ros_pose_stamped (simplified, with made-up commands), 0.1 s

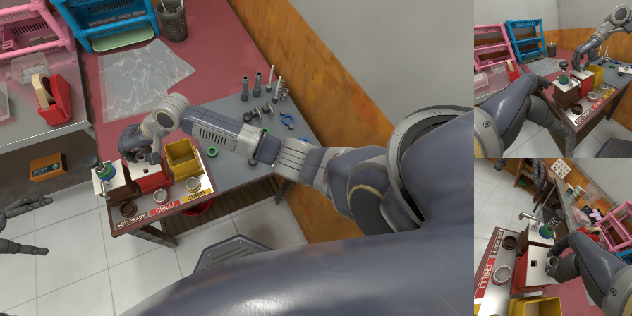R 469 133 154, 0 14 -99, 38 91 13, 19, tips 14 29 124, 23 60 125, 6 66 125, -10 43 56, -22 42 51. L 349 374 191, 4 -61 -79, -92 28 -26, 96, tips 15 12 123, 21 -106 124, 4 -106 125, -13 -107 122, -28 -104 102. Base. Head -22 64. Camera 91 -21 763, 40 -16 -90, -37 -93 0
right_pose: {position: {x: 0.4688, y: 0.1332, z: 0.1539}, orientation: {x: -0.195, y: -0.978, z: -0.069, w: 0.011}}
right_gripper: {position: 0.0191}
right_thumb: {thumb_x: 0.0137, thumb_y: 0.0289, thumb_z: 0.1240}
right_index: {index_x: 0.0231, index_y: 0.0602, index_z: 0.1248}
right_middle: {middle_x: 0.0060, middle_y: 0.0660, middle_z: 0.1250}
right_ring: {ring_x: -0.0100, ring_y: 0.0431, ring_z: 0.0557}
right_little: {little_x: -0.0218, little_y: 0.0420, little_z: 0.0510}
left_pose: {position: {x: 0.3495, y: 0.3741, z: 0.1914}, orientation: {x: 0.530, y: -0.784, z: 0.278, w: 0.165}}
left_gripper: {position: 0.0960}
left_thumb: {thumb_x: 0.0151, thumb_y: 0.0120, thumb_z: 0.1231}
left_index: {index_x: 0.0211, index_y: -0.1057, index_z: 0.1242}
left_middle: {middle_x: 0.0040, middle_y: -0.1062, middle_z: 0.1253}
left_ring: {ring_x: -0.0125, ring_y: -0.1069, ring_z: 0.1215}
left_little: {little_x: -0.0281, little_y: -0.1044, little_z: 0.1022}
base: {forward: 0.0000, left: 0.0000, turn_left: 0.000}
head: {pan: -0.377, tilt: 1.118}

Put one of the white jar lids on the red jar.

right_pose: {position: {x: 0.4663, y: 0.1301, z: 0.1508}, orientation: {x: -0.196, y: -0.979, z: -0.060, w: 0.015}}
right_gripper: {position: 0.0044}
right_thumb: {thumb_x: 0.0137, thumb_y: 0.0481, thumb_z: 0.1179}
right_index: {index_x: 0.0230, index_y: 0.0551, index_z: 0.1229}
right_middle: {middle_x: 0.0056, middle_y: 0.0529, middle_z: 0.1193}
right_ring: {ring_x: -0.0101, ring_y: 0.0434, ring_z: 0.0554}
right_little: {little_x: -0.0211, little_y: 0.0412, little_z: 0.0509}
left_pose: {position: {x: 0.3494, y: 0.3740, z: 0.1915}, orientation: {x: 0.530, y: -0.784, z: 0.278, w: 0.164}}
base: {forward: 0.0000, left: 0.0002, turn_left: 0.000}
